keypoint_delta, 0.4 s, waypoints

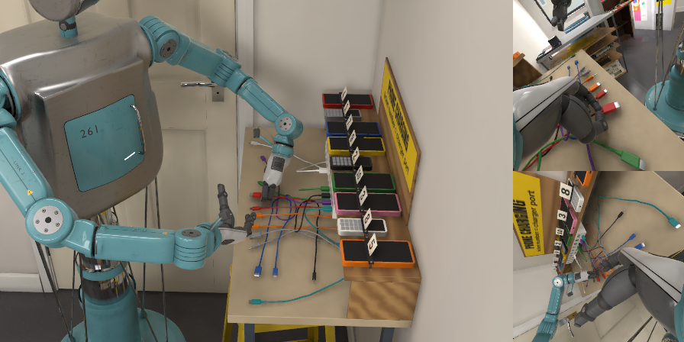R -43 871 1152, 8 -21 98, 58 80 12, 96, tips 15 -12 123, 21 106 124, 4 106 125. L 25 1066 1432, -25 97 3, 9 -1 100, 0, tips 17 -38 106, 19 -52 108, 7 -44 66. Base. Camera 1072, 0 56 83, 100 0 0

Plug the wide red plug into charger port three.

R500498500500502502499503500t500500500 L512450518492500482508500474t501491496i502509495m500499497 B500500500
